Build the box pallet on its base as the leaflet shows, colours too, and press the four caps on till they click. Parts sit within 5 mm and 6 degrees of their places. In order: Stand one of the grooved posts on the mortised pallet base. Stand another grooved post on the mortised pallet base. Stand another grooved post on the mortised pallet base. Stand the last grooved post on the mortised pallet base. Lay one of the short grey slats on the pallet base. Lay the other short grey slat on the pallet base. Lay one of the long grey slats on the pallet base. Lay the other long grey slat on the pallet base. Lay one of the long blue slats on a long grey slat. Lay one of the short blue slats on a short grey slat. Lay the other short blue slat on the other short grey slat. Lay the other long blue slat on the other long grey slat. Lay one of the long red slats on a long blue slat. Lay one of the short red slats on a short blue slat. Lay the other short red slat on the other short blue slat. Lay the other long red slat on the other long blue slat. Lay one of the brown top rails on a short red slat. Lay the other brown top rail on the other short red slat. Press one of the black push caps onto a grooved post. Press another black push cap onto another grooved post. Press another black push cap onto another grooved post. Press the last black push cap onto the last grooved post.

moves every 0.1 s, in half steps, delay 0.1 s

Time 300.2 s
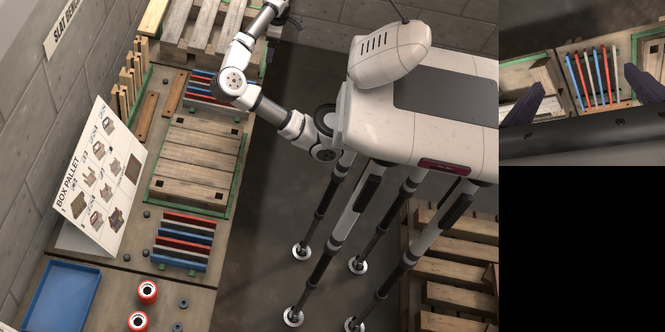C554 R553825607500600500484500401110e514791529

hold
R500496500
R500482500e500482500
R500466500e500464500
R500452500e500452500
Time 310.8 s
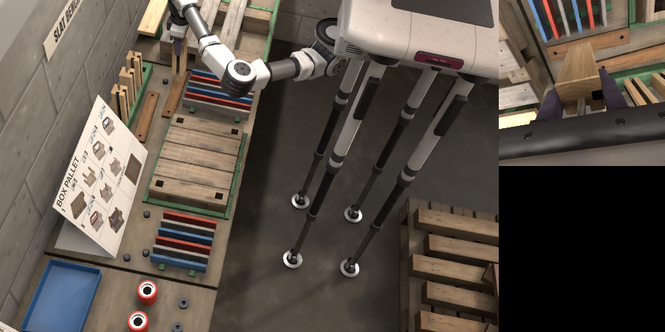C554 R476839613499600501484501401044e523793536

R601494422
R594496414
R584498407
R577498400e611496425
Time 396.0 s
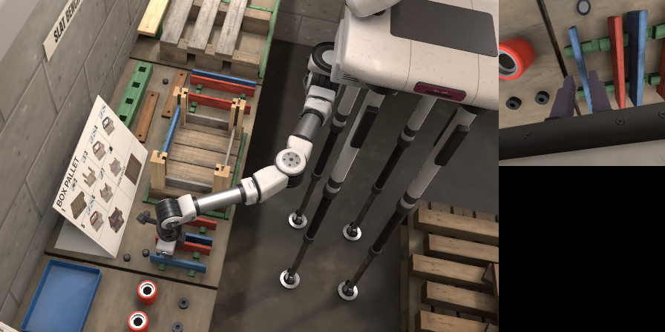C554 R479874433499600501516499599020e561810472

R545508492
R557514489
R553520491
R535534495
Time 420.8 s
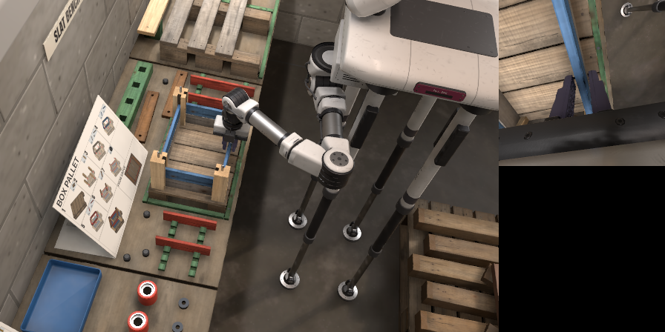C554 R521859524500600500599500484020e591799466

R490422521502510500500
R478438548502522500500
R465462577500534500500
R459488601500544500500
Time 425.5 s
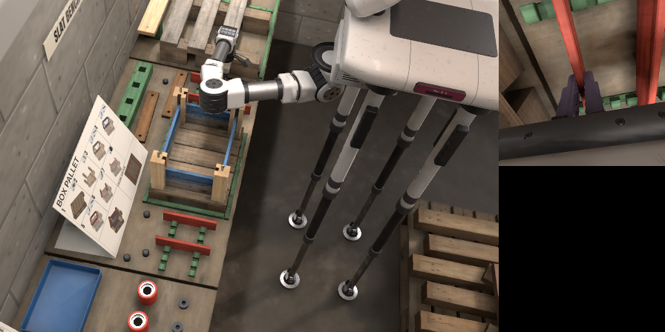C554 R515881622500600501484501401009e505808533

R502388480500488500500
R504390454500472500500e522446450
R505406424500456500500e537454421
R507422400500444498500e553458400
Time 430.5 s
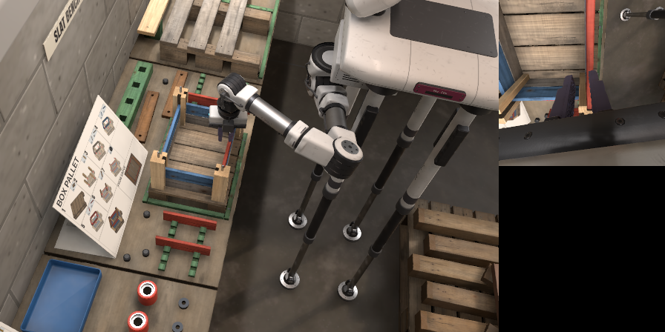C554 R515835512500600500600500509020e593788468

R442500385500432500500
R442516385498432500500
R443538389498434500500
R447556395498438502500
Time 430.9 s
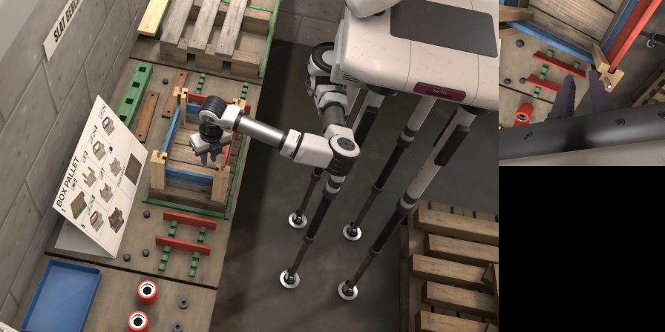C554 R502834488500600501584499555020e590787468

R452576406498444502500
R457590414498450502500
R459598420498452500500
R460600424498454500500
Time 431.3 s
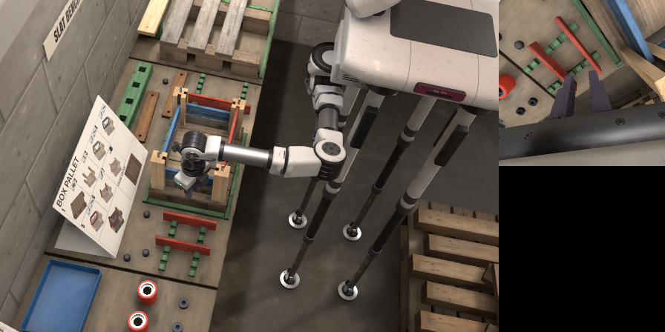C554 R492849468500600501554499584020e582793467

R462596430498458502500
R467588437498462502500
R474568450498470502500
R481548466498480500500
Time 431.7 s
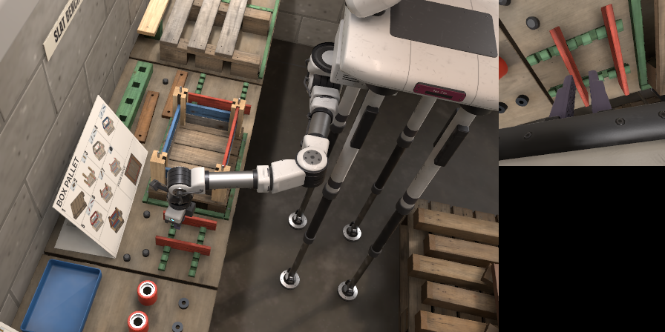C554 R484868453500600501525499597020e573803468

R489526483498490500500
hold
hold
hold
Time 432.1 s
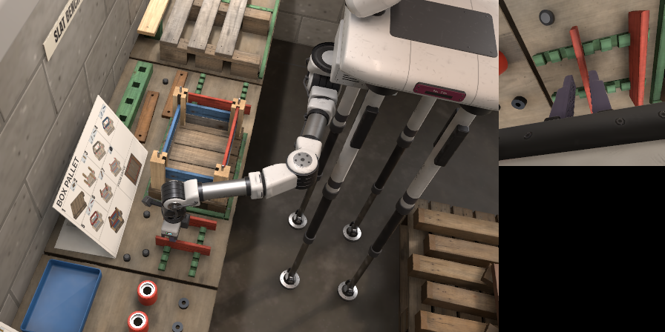C554 R481874448500600501516499599020e569807469

hold
R522504498
R545508494
R559514491
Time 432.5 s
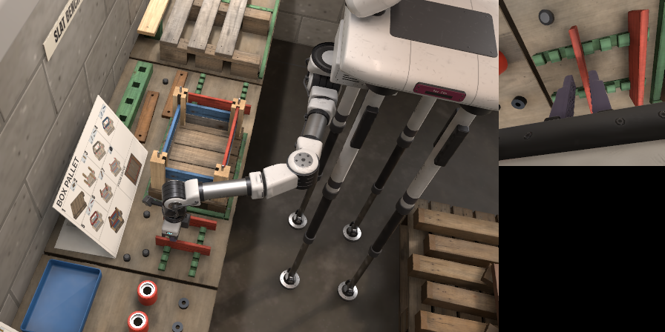C554 R483875448500600501516499599020e570806469

R555520491
R537536495
R514548499
R502546500
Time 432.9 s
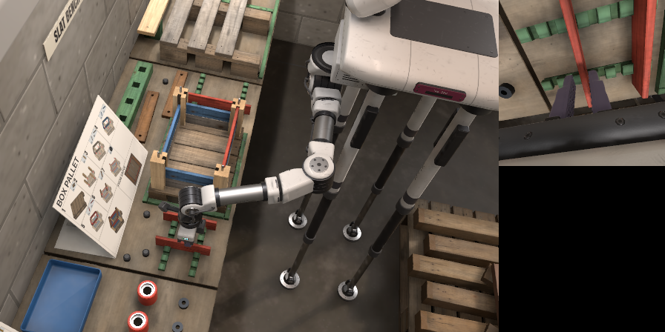C554 R493879446500600500516500599020e581808467

R500536500
R500520500
hold
hold
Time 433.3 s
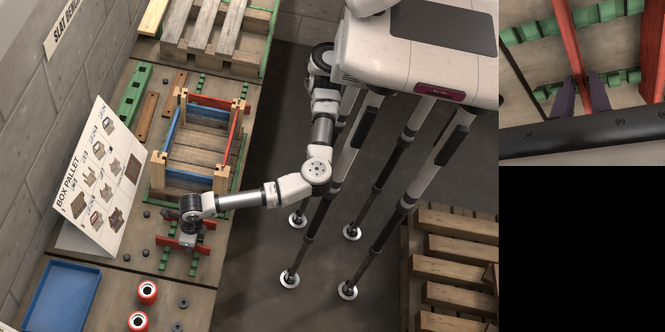C554 R493887446500600501516499599020e580812467

hold
R500500500500500502480
hold
R500500500500500500500
hold
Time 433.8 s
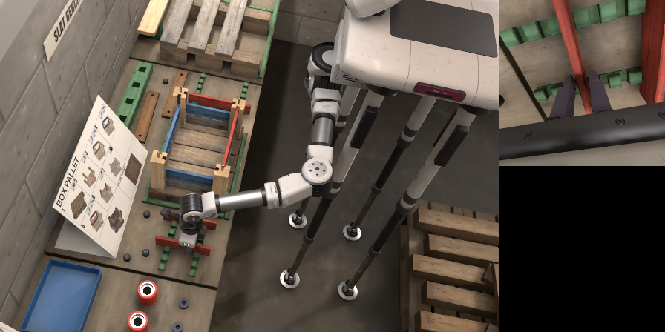C554 R493887446499600500516500599018e581812467

hold
hold
R500486500
R500460500
R500434500
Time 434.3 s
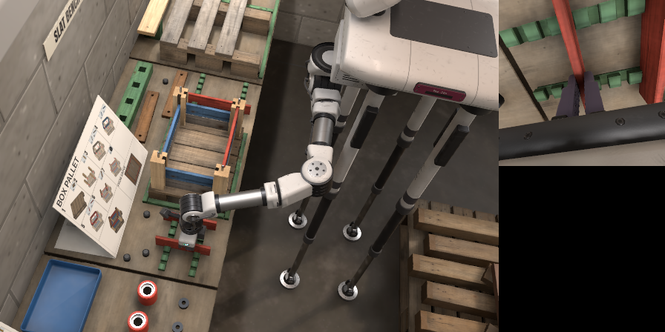C554 R493886446499600500516500599009e580811467

R500418502
R501408514
R501402538
R501398558
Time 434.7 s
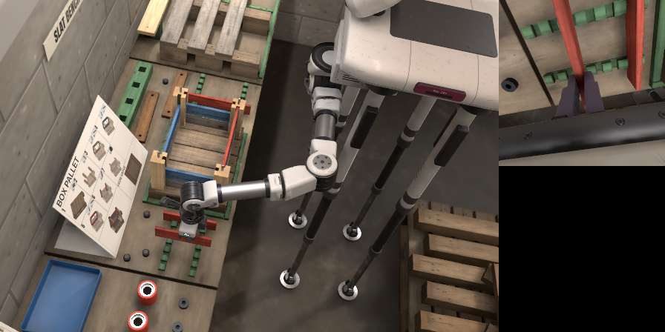C554 R493870447499600500516500599009e582803467

R502398570
R502398574
R501398576e503450508
R501398578e499452510
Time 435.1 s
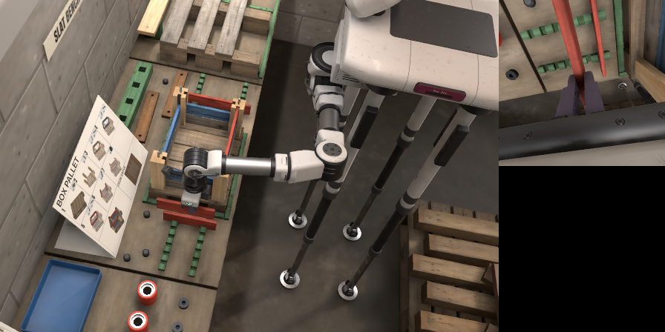C554 R494848461499600500516500599009e585791468

R503402583
R502416589
R502438597
R501468586
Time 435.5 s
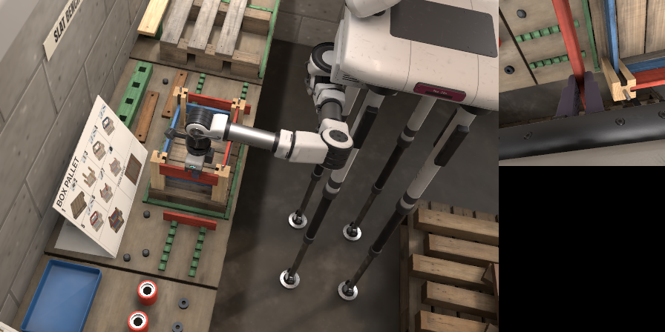C554 R495829478499600500516500599009e585780470

R502496564
R501508540
R500508518502500500500
hold
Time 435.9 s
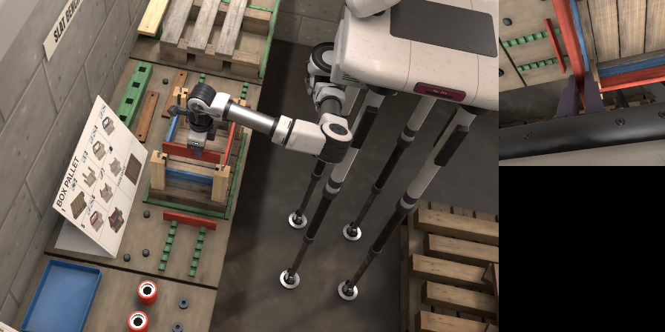C554 R496825493500600500516500599009e583777471

hold
hold
R498520500
R498540500
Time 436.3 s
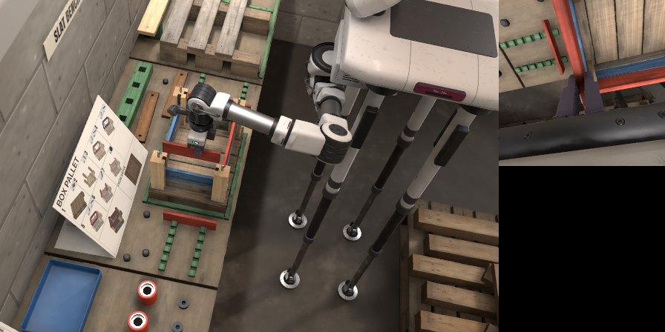C554 R496826493500600501516499599009e583777471

R500544500
R500536498
R500530498
R500532500
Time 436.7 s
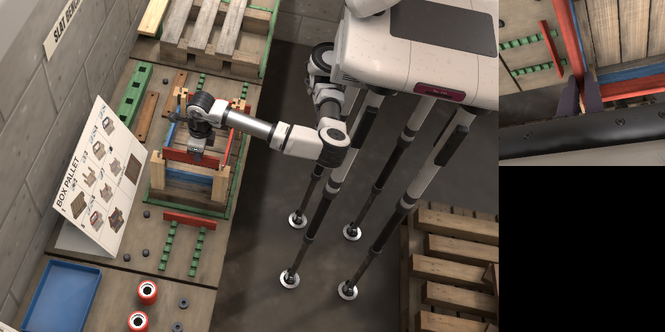C554 R496834493500600501516499599009e583781470

R500544500
R500556500
R500552500
R500538500
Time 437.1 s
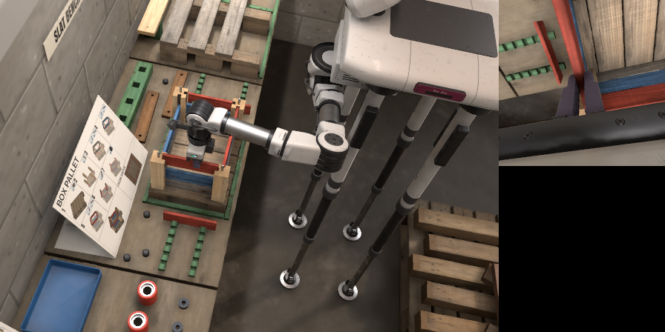C554 R496843493500600501516499599009e583785469

R500520502
hold
R500504500
hold
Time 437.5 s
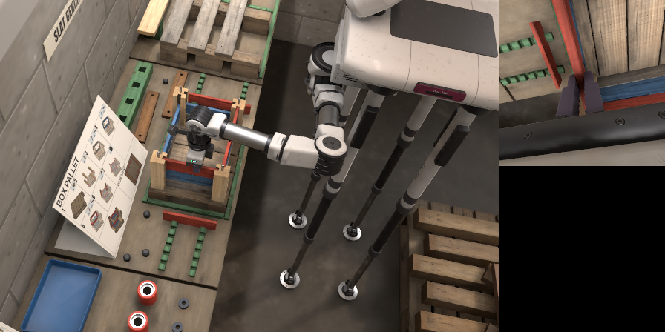C554 R496848493500600500516500599009e583787468

R500504500500500500511
hold
hold
hold
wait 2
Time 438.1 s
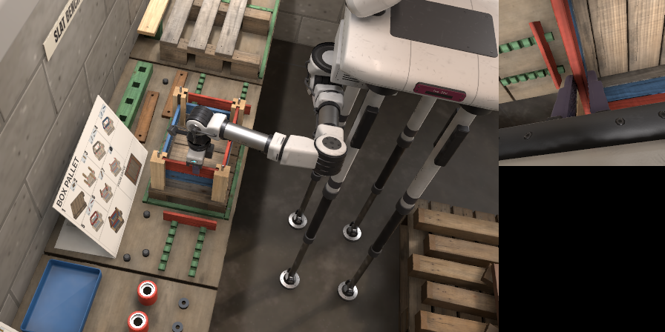C554 R495848493500600500516500599020e583788468

R502494500
R500476500
R500454498
R497446494
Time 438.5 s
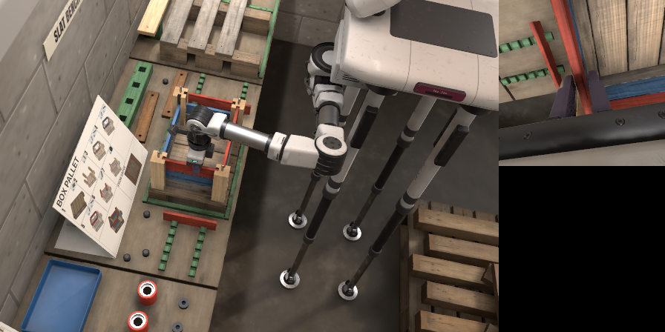C554 R496846493500600500516500599020e583787469

R493454487
R485480469
R480510452
R475548442
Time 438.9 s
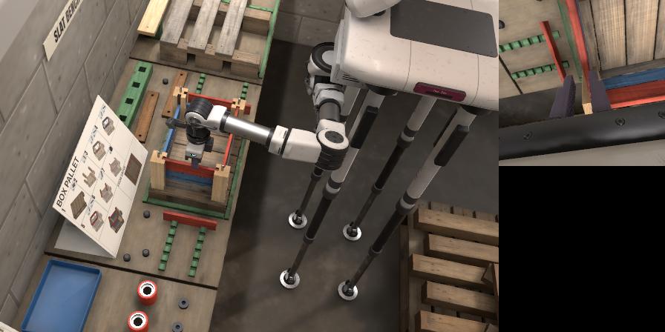C554 R494838490500600500516500599020e582783470

R473576439
R474598448
R480608456
R485606467
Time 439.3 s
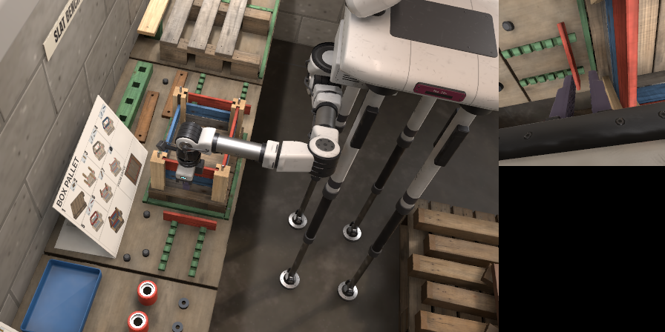C554 R488851478500600501516499599020e578791468

R488596473
R492574481
R495550488
R499524494
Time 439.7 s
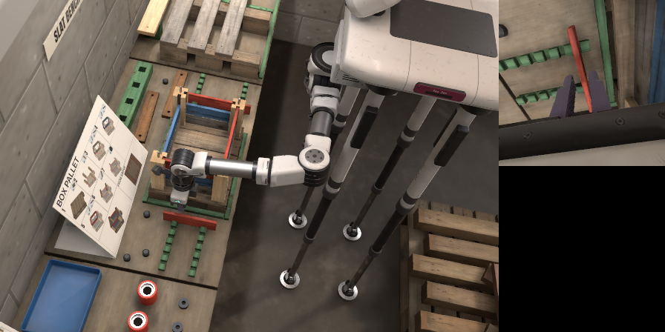C554 R486871472500600501516499599020e575801468

hold
R500500500
hold
hold
R522504498
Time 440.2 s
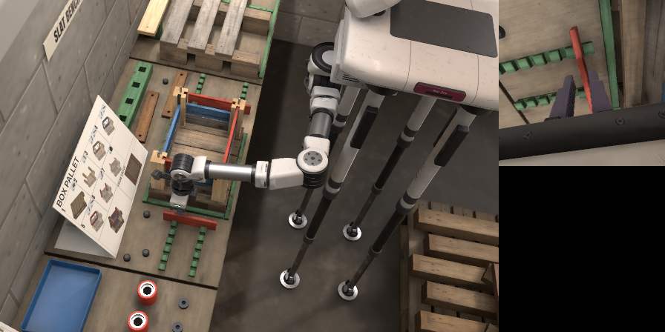C554 R485874471500600501516499599020e575803468

R545510494
R559514489
R555520491
R537534495
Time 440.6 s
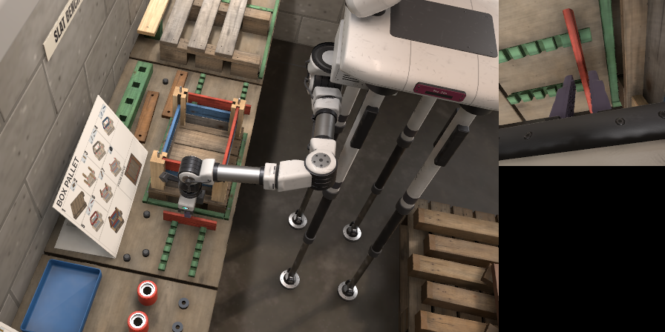C554 R493876470499600500516500599020e582803467

R514546499
R502546500
R500538500e498528502
R500520500
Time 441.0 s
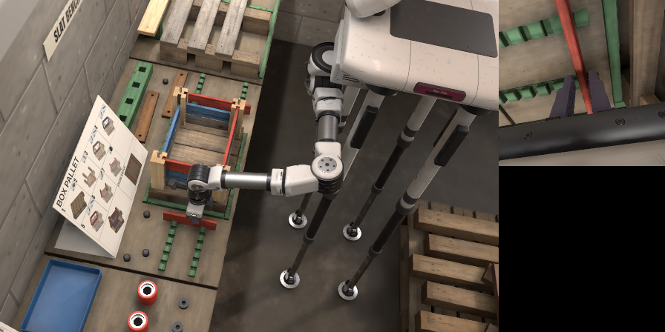C554 R497884469499600501516500599020e586806466

hold
R500502500
hold
R500494500500500500480
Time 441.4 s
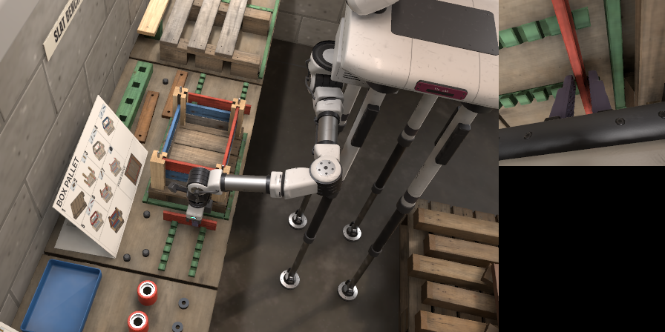C554 R497887469499600501516499599020e586809466

hold
hold
hold
hold
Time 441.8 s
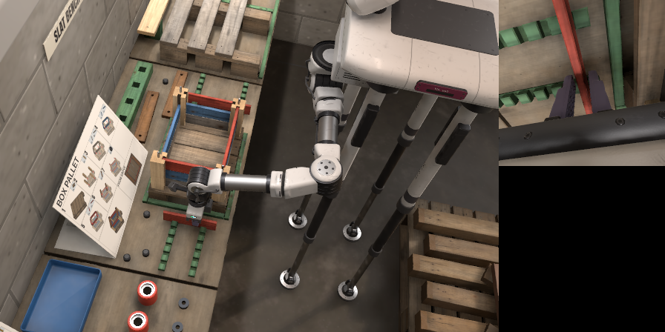C554 R498886469499600501516500599016e586809466

hold
R500496500
R500472500
R500442500
